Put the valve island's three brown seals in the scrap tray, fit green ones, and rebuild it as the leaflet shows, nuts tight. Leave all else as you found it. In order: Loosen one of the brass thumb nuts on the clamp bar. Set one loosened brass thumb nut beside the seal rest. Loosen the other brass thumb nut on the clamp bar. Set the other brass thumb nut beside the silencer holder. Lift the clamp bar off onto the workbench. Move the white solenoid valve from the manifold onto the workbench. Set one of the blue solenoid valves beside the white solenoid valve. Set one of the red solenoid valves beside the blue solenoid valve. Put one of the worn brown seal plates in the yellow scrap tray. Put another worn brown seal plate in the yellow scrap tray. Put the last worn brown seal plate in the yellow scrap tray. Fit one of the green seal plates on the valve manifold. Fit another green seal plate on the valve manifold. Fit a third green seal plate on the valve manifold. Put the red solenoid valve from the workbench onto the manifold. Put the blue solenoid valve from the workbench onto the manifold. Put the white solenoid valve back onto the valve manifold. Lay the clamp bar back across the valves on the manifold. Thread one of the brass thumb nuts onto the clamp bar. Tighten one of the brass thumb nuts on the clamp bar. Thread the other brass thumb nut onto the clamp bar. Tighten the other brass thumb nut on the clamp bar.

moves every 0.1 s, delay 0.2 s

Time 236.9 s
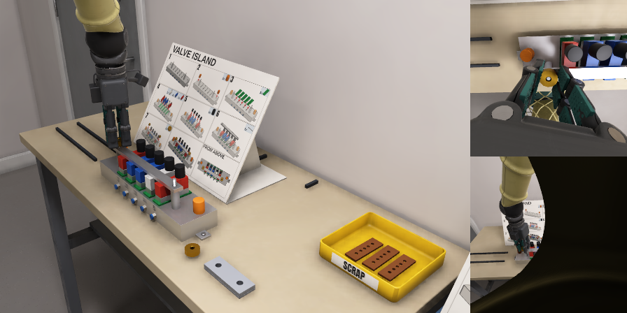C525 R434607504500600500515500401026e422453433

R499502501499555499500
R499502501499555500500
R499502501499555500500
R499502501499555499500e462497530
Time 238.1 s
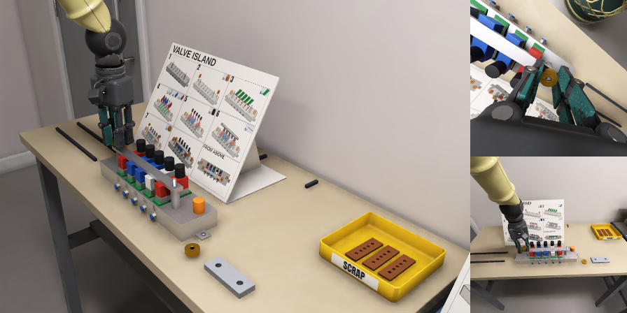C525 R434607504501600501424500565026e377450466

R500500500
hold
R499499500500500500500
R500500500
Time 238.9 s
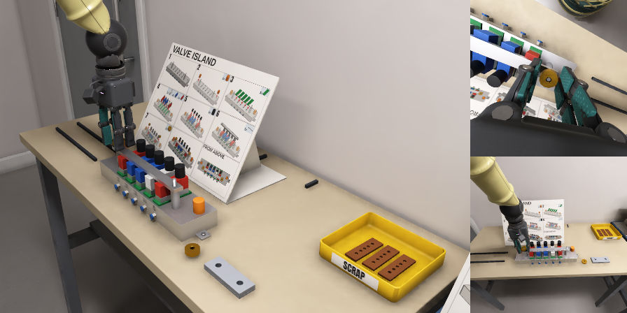C525 R434608504501600500427500568035e376451468

R501500500500445500500
R501500500500445500500
R499499501500445500500e536497473
R499499501500445500500
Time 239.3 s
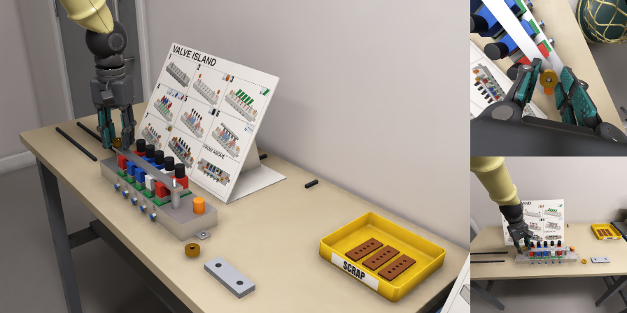C525 R434608504501600500400501499035e389448458

R500500499501445501500
R500500500500446501500e536504473
R500499500500445500500
R499499500500445500500
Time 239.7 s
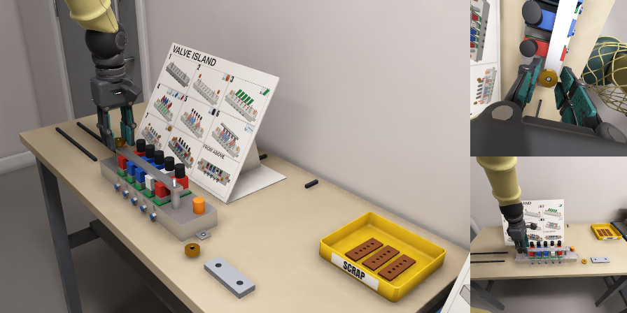C525 R434608504500600500434500425035e405449446

R499500500500446500500e539510473
R500500500500446500500
R501500500500445500500
R500500500500445500500e541519472
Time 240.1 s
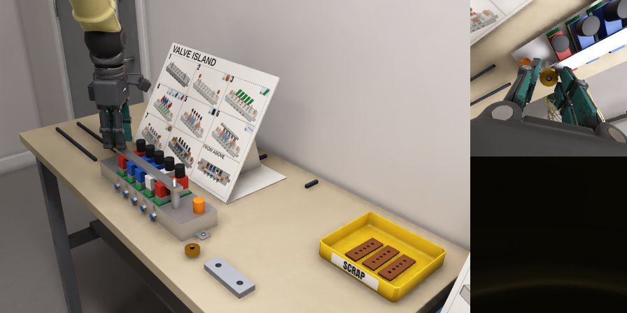C525 R434608504501600500510500401035e421453434

R499500500500445500500
R500500500500446501500
R500500500500446501500e537526476
R500499501500445500500e535527477
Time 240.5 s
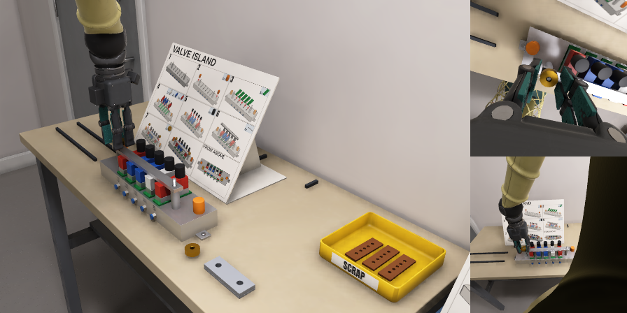C525 R434608504500600499581499441035e438462423

R500500500500445500500
R500500500500445500500e529527481
R499500500500445500500
R499500500500446500500e524527485
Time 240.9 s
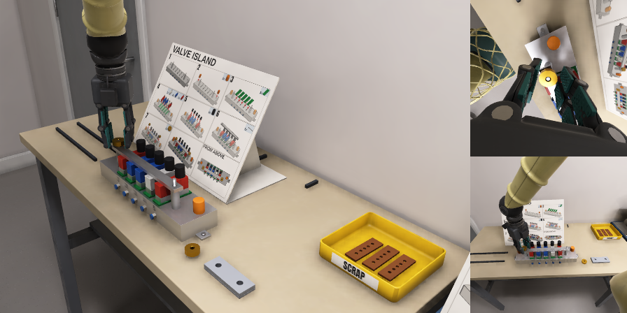C525 R434608504501600499598500520035e452474413

R500500500500445500500
R500500500500445500500e520524488
R500500500500446500500
R500500500500447500500e515522491
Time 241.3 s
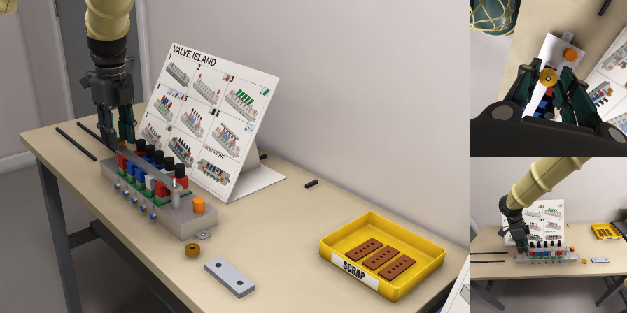C525 R434608504501600499551500586035e461485407

R499500500500448500500
R500500500500448500500e513519492
R500500501500448500500
R500500500500448500500e511519493
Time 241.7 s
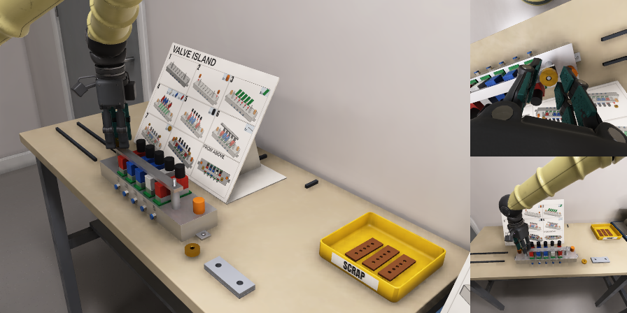C525 R434608504501600500474501597035e467493404

R499500500500447500500
R499500500500447500500
R500500501500448500500e508515496
R500500500500448500500
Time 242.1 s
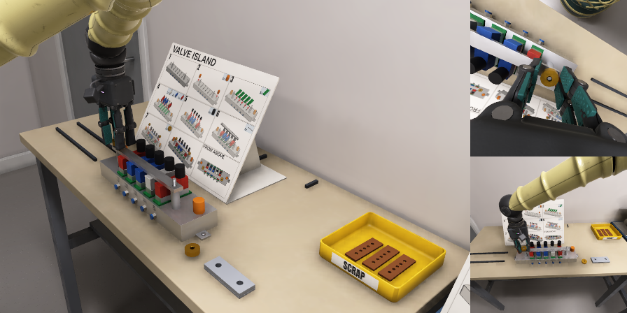C525 R434608504501600500413501549035e471500401

R500500500500459500500
R499500500500480500500e503506499
hold
hold
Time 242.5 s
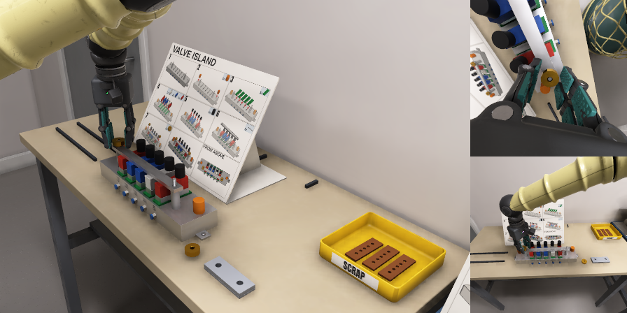C525 R434608504501600500400501495035e473505400

R500499500500501500465
hold
hold
hold
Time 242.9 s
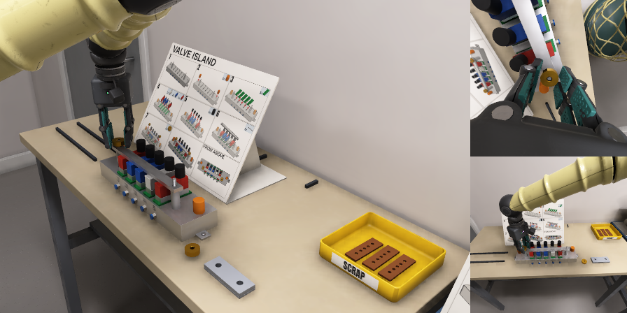C525 R433608504501600500400501495027e474505400

hold
hold
R501500501500522500500
R501500501500544500500e495489503
R501500501500552499500
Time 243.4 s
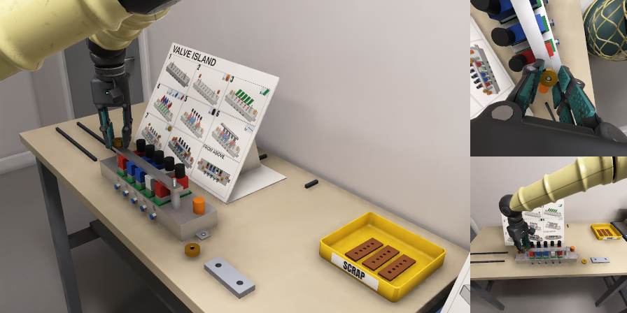C525 R434608504500600500400500507026e473504400

R501500500500553500500e492486504
R501500500500553500500
R501500500500553500500e490484506
R501500501500554500500e490484507
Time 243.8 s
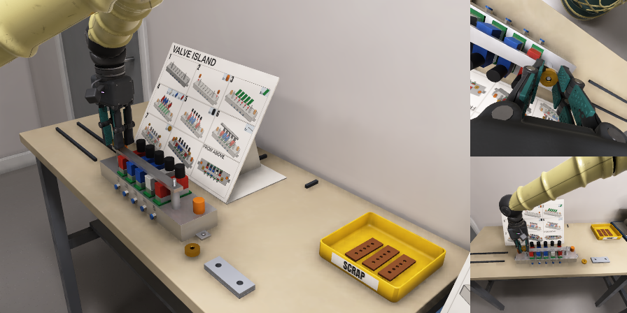C525 R434608504500600500434500575026e470498402

R500500501500554500500
R500500501499554500500e488481508
R500500501499553499500
R500500501500554499500e486479510
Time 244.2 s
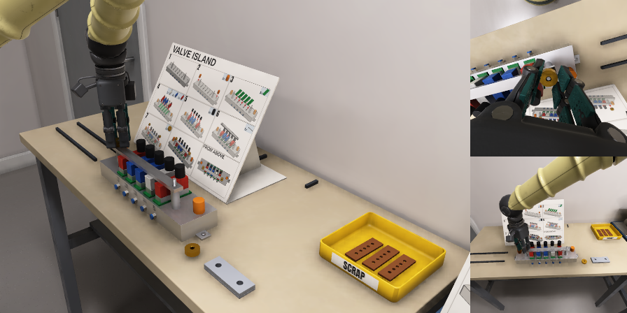C525 R434608504500600500508500600026e465490405

R500500501500554499500
R500500501500555500500e481477512
R500501501500556500500
R500501501499556500500e477475516
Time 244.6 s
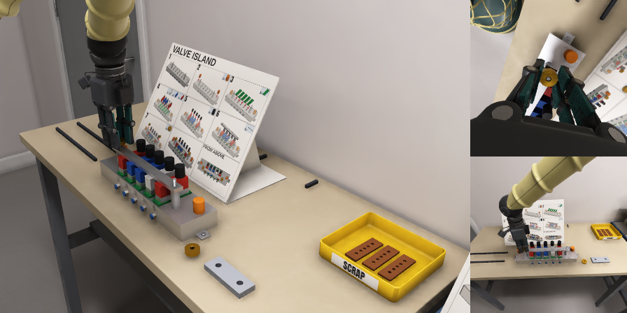C525 R434608504501600500578500562026e458481409

R499501501499556500500
R499501501500555500500e473474519
R499501501500555500500
R499501501499555500500e467474523
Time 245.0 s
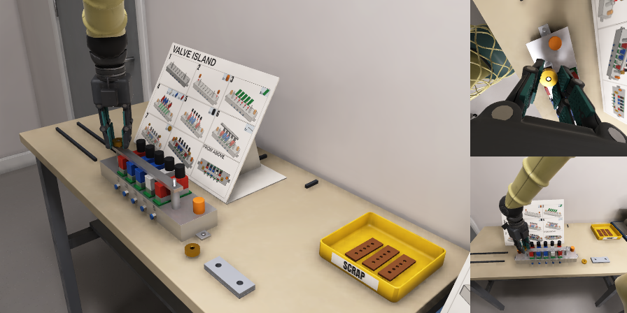C525 R434608504500600500599500483026e448470416

R499501501499555500500
R499501501500555500500e462476527
R499501501500555499500e461478528
R499501501499556499500
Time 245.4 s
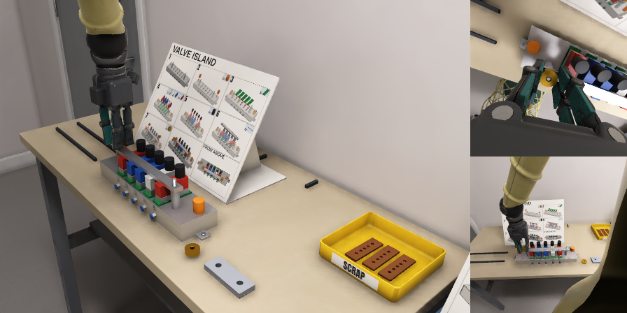C525 R434608504500600500554500416026e433459426

R499502501499555500500
R499502501499555500500e460486530
R499502500499555499500
R499502501499555499500e460491531
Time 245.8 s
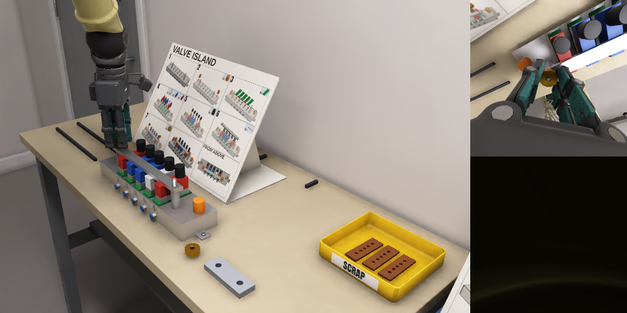C525 R434608504500600500474500403026e417451437

R499502501499555499500
R499502500499555500500e464496529
R499502500499555500500
R499502500499555500500e464501529
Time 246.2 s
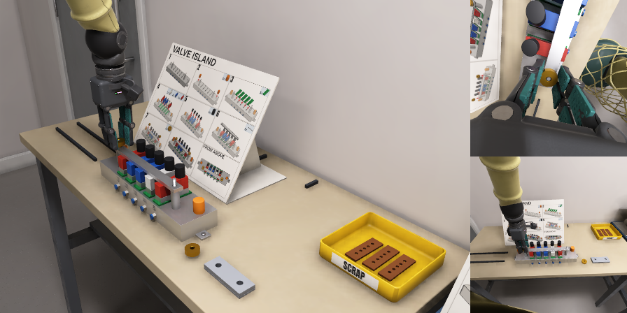C525 R434607504500600501411501454026e401448449

R499502500499555500500
R499503500499555500500e464505530
R499503500498555500500e465507530
R499503500499543500515
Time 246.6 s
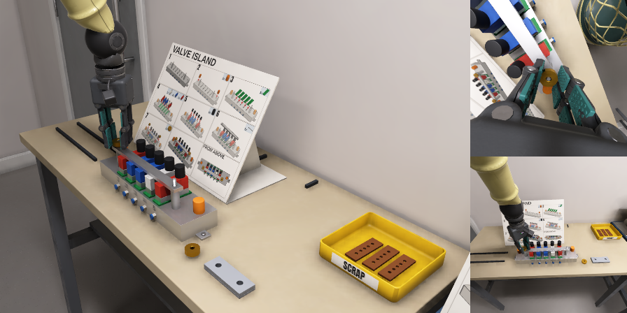C525 R434607504501600501406500535026e386448460

R499503500499520500509
R500502500499505500500
hold
hold
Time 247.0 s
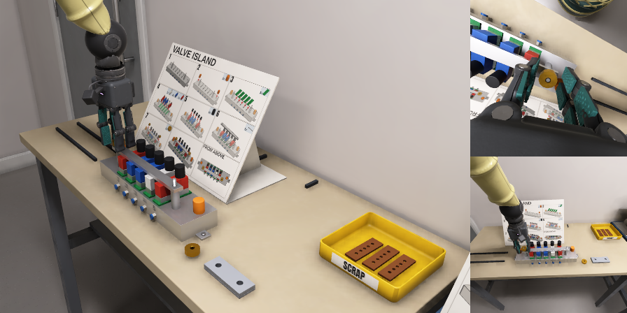C525 R434608505501600500427500568035e379450466

hold
hold
hold
R499500500500477500500
R499500500500453500500
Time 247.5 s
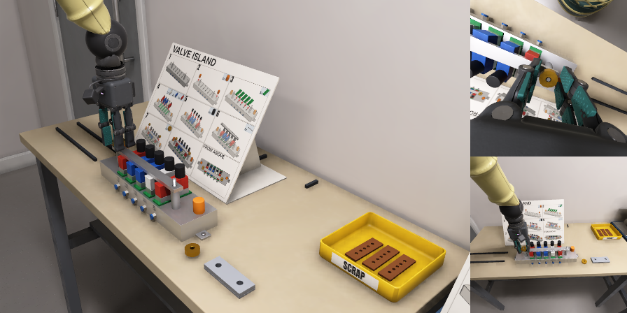C525 R434608505501600500427501568035e379450467

R501500499500445500500e536494473
R501500499500445500500
R499499501501445500500
R499499501500445501500
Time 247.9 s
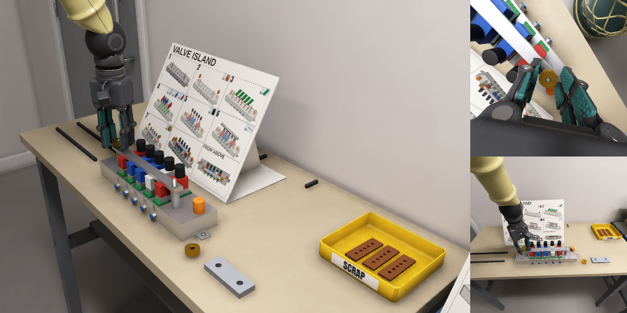C525 R434608504501600499400501510035e392448456

R500499500500445500500e537503473
R500500500500445500500
R500500500500445501500
R499500500500445501500e539510473
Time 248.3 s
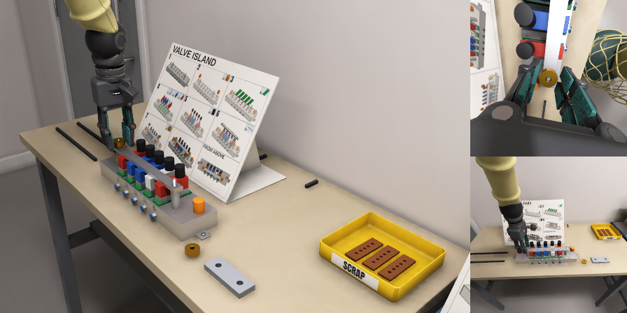C525 R434608504501600500426501432035e407449445

R499500501500445500500e540512472
R500500500500446500500
R500499500500446500500
R500500500500445500500e540520472
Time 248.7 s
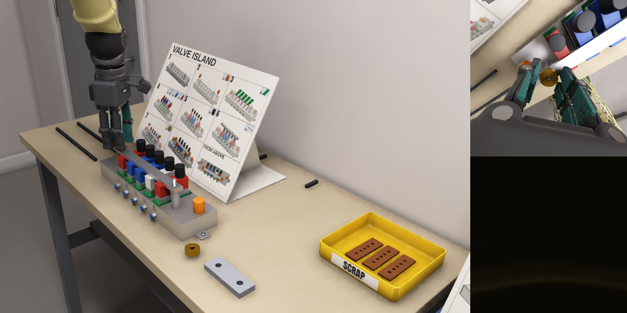C525 R434608505501600500501500400035e423454433

R500500500500446500500
R500500500500445501500
R500500500500445501500e537527476
R499500500500445500500e535528477
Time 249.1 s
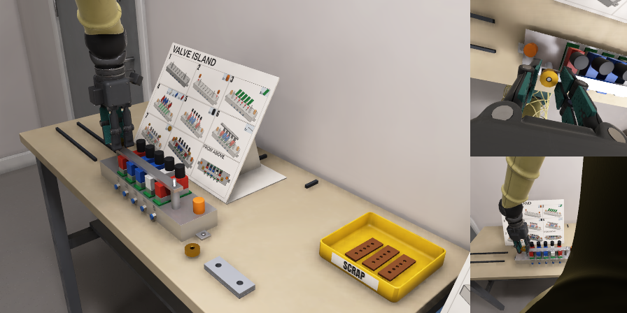C525 R434608504501600499574499433035e440463422

R500500500501445500500
R500500501500446500500e528527483
R499499501500446500500
R499500500500445500500e522525486
